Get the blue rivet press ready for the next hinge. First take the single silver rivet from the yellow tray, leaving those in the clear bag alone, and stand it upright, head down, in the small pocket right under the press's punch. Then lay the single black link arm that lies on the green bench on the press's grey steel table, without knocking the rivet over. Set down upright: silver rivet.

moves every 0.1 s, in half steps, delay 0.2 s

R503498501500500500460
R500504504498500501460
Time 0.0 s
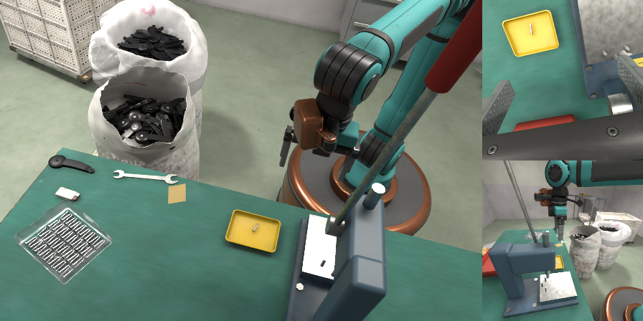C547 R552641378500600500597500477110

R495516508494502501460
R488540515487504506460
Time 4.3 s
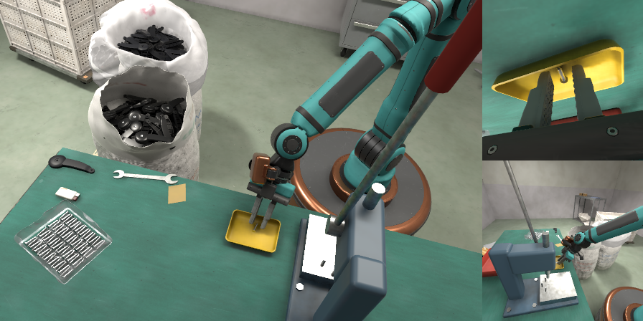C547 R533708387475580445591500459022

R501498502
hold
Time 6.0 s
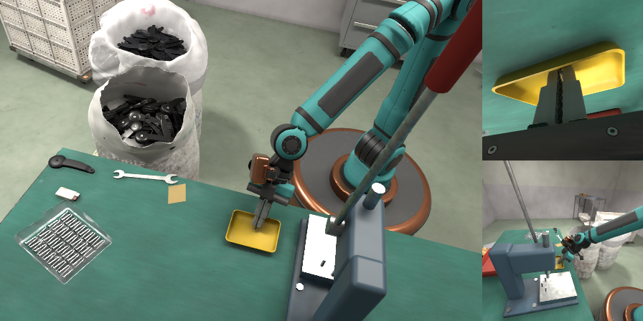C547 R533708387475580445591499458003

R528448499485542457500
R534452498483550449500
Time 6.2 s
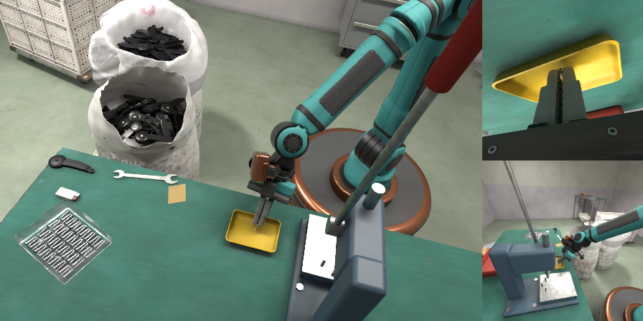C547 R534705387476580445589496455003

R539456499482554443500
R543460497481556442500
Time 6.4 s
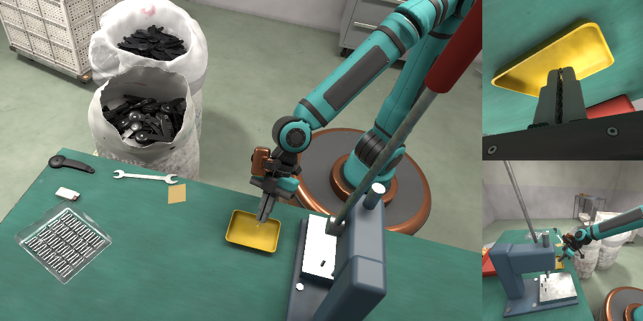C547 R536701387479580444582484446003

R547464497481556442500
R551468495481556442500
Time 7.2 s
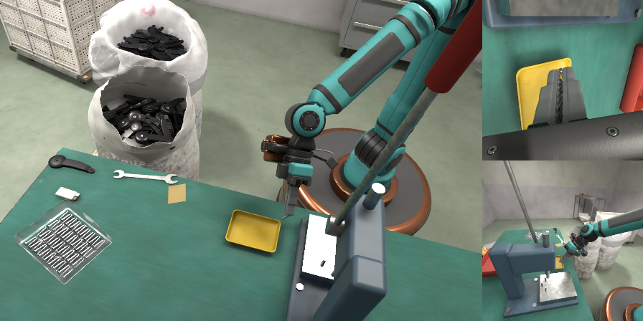C547 R552690385493575435503435424003

R554486485481554442500
R552486485481554442500
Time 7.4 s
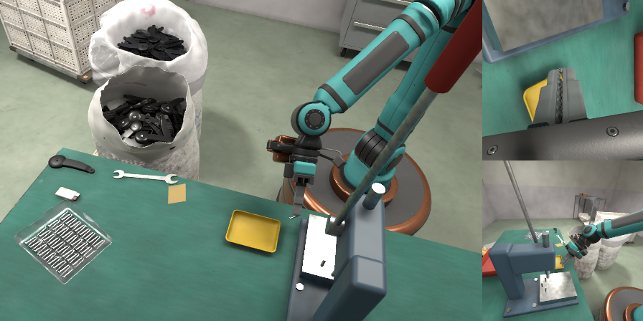C547 R556688384494572431479431430003

R552490482479556443500
R550490479479556443500
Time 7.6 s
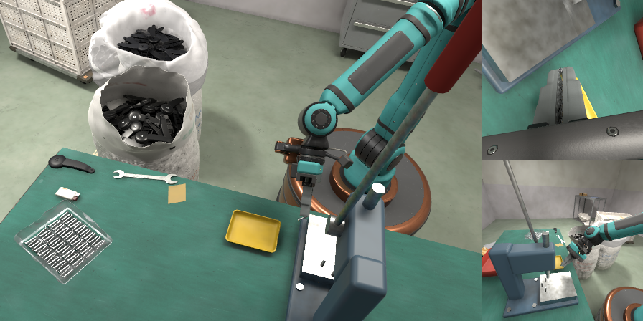C547 R561687382495569428456433440003

R548496475481556442500
R544496473481556442500
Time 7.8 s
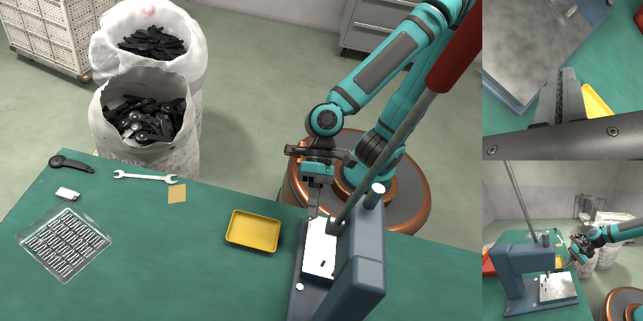C547 R565686381494565424435440453003

R542502469481556442500
R537502465479556443500
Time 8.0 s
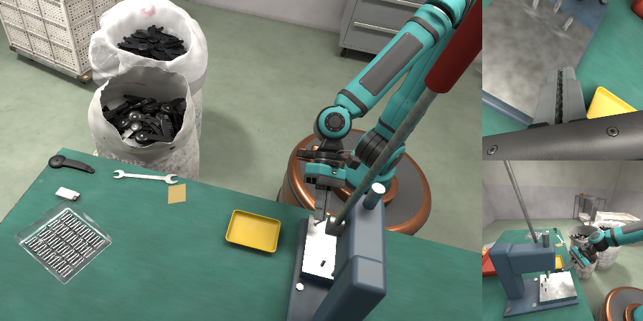C547 R569686378492562422419450469003

R531508460481552446500
R523512453481546450500
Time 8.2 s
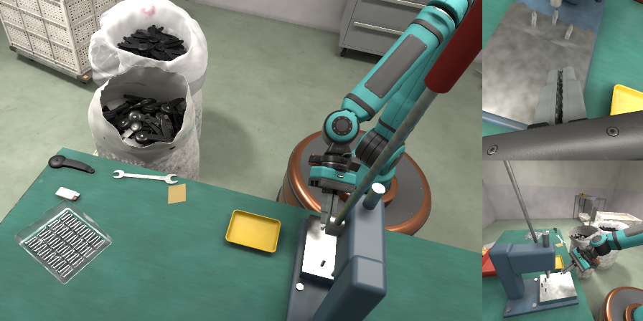C547 R573686376489559420407464487003

R515516448486536462500
R511518449491524475500
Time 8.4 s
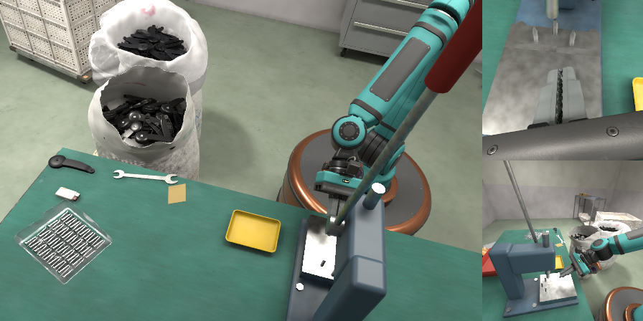C547 R576687372485556419402481505003

R505514459495512489500
R501508471
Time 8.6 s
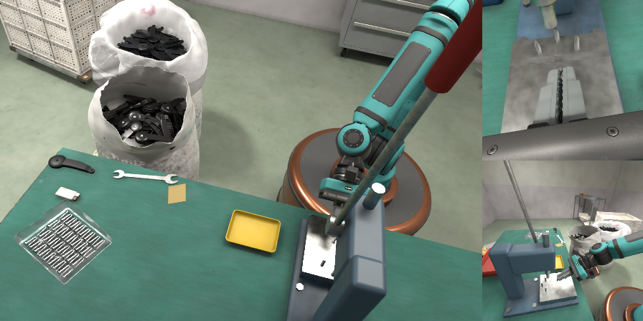C547 R577688368482554418402494518003

hold
R500500496
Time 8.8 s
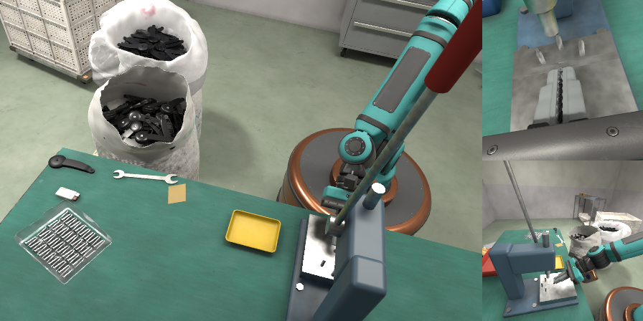C547 R578690363481554418403499523003

hold
hold
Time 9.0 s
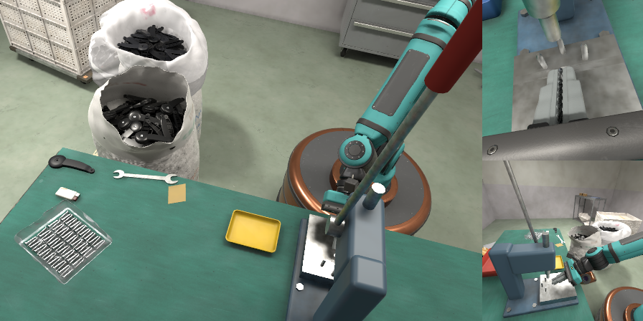C547 R578691361481554418403500523003

hold
R500496500
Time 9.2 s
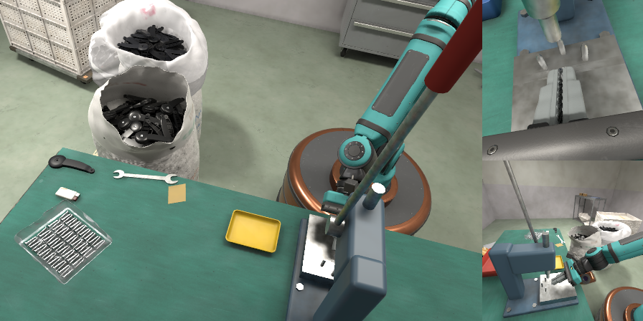C547 R578691361481554418403500523003

R498496497
R498498492
R496500490
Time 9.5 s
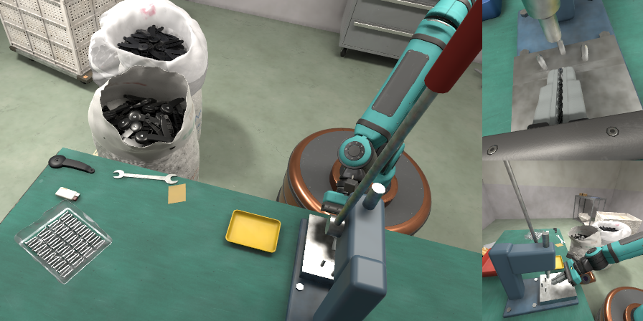C547 R578691361481554418403500523003

R496500490
R496500490
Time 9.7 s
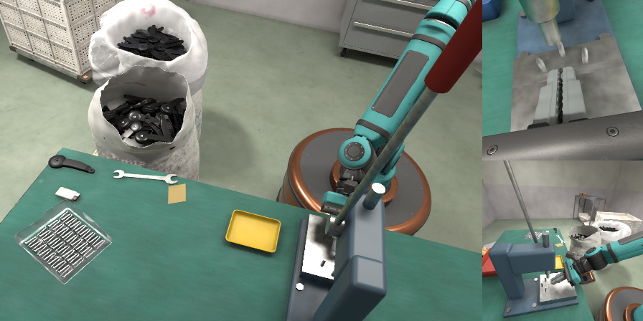C547 R577691360481554418403500523003

R498502492
R499506494
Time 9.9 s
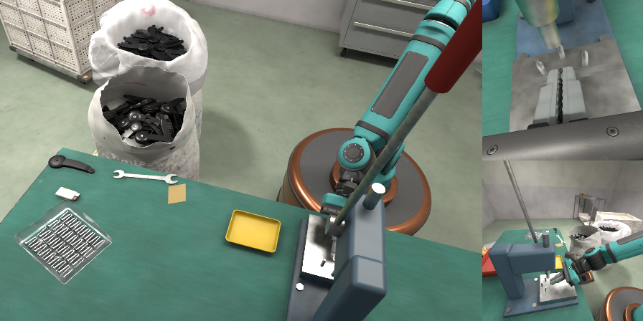C547 R577691359481554418403499523003

R499506498
R500506500
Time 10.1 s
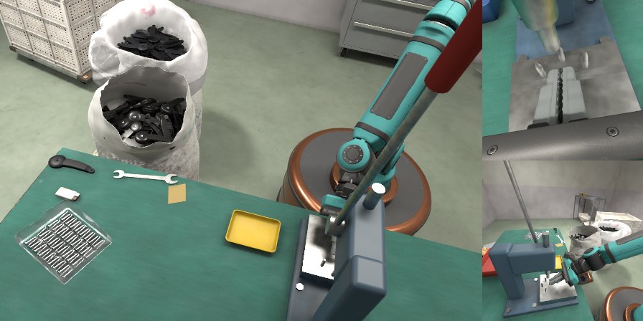C547 R577691358481554418403499523003

R501506502
R501498502
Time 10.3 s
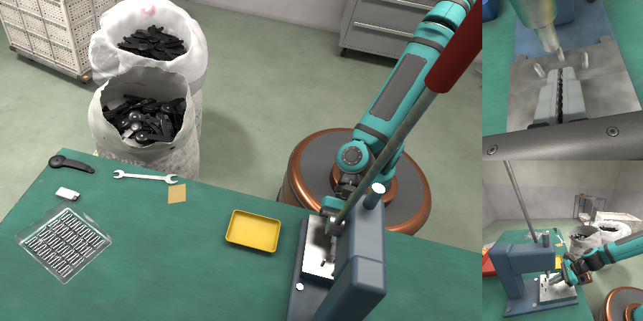C547 R576692358481554418403499523003

hold
hold
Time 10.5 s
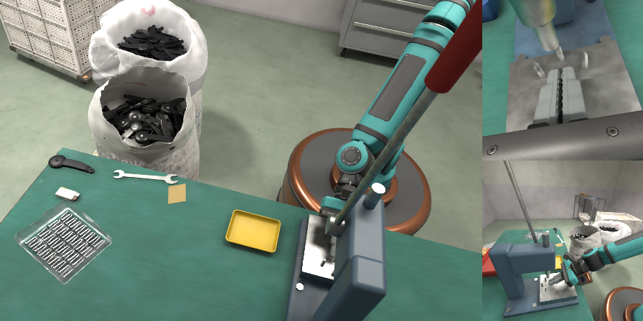C547 R576692358480553418403499523003

hold
hold
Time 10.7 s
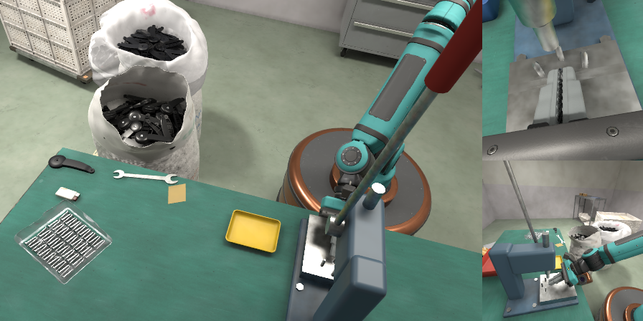C547 R576692358481554418403500523003

hold
R502498499
R500498496
R500500496
R500502496
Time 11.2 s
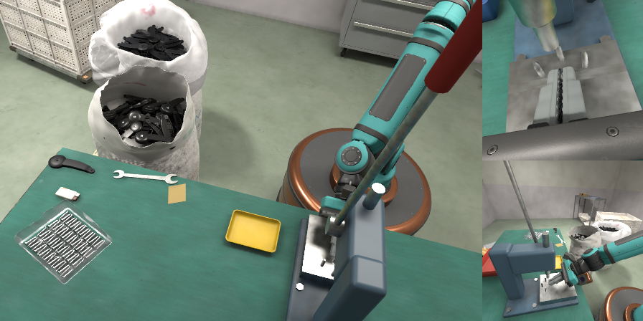C547 R576692358481554418403499523003

hold
hold
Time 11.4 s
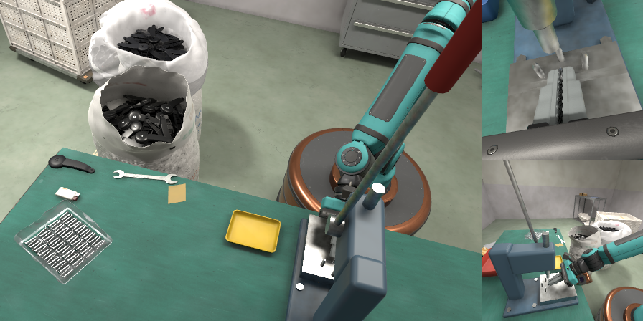C547 R576692358481554418403499523003

hold
R501498502500500500514
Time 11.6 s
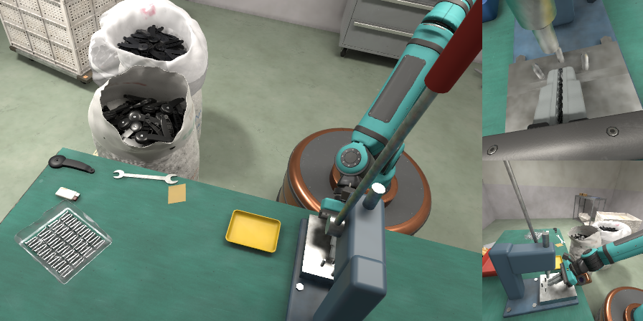C547 R576693357481554418403500523003

hold
hold
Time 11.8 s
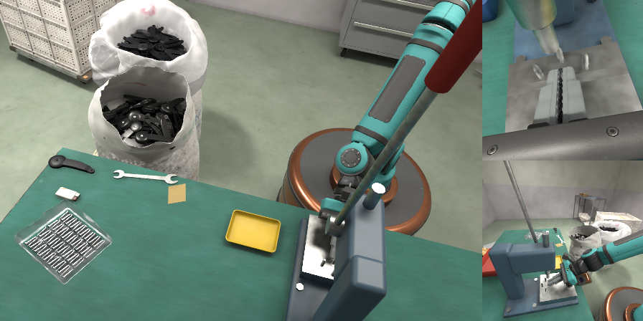C547 R576693357481554418403499523003

hold
hold
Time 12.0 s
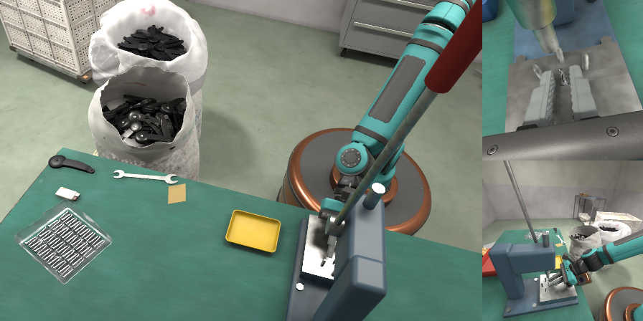C547 R576693357481554418403500523017

hold
R504494510
R505488523
R500478549503498501500
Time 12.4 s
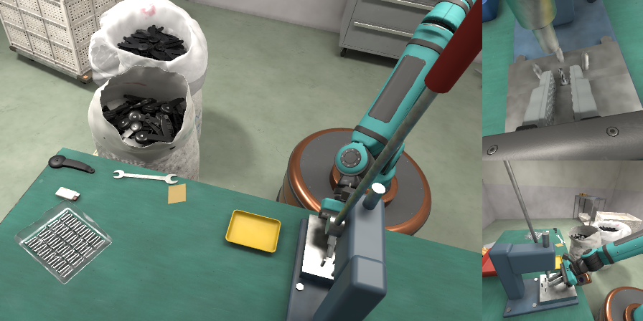C547 R576693357481554418403500523017

R492466571507494503500
R468460585511488507500
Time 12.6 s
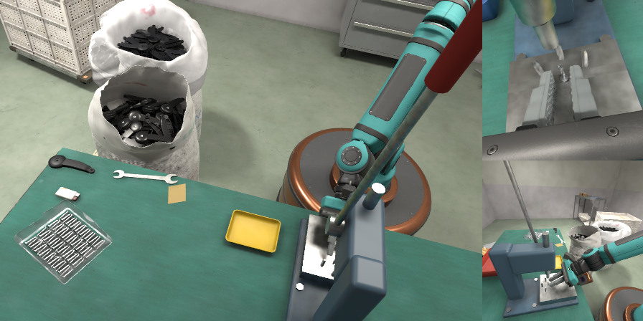C547 R577692359481554418403500523017

R443458591519482512500
R415466587526476515500
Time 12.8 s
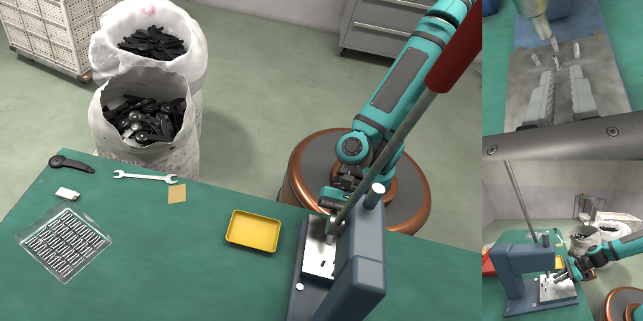C547 R576689366482555419402498521017

R397476580530474519500
R380484569532472518500
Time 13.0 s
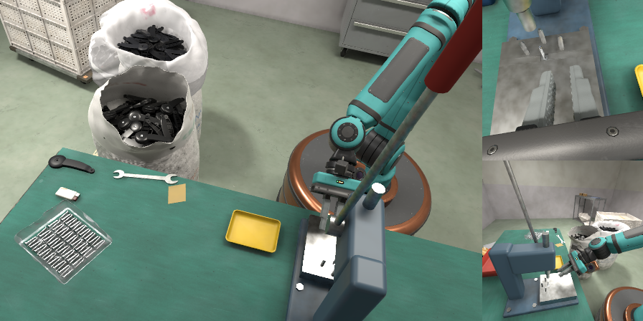C547 R570685374484559421401494514017

R373488561533472520500
R370490556532472518500
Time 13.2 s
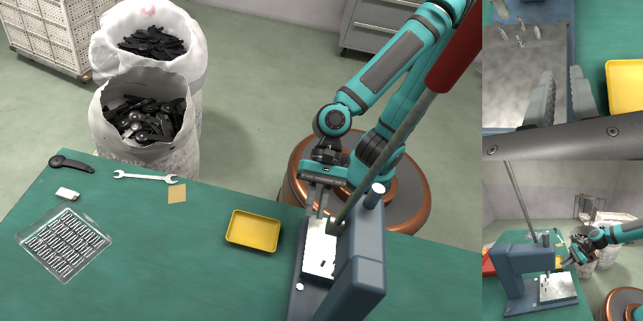C547 R561684380488565425401487505017

R368494553531474521500
R368496548530474519500
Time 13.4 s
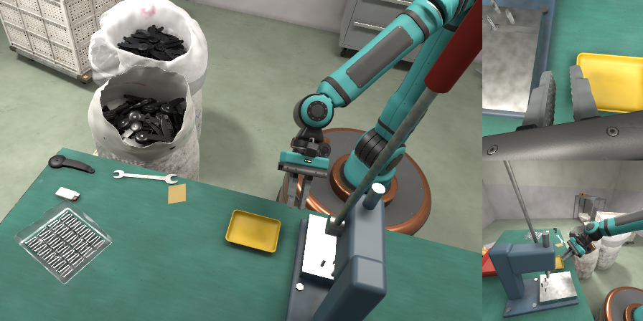C547 R550683385490571431402482495017

R367498547531472521500
R366498545530472519500
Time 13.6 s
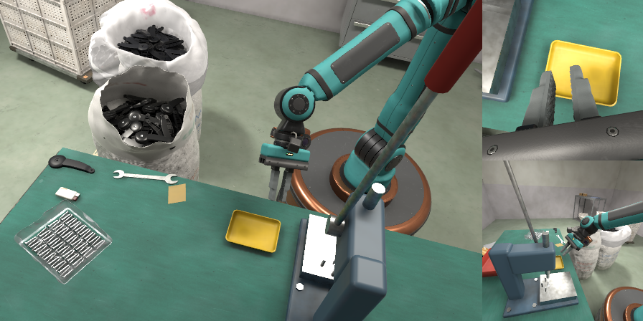C547 R539682390491577437404477485017

R364500546530472519500
R363500544530472519500
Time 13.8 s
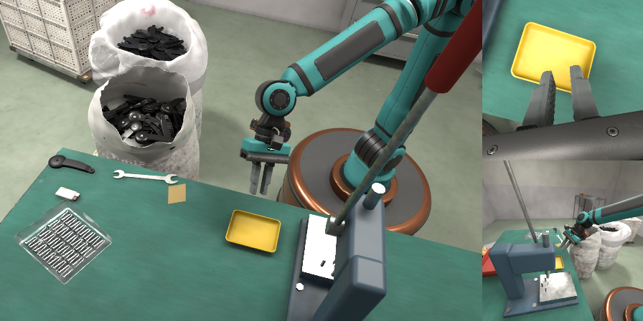C547 R528682394492582443407474475017

R364502542531472521500
R363504540531472521500
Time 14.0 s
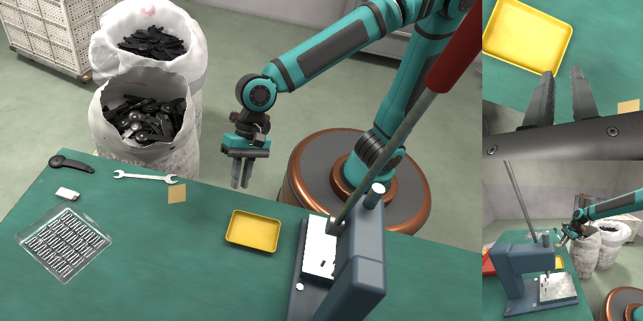C547 R516682398492586450411472465017

R363504540531472521500
R363506540530472519500
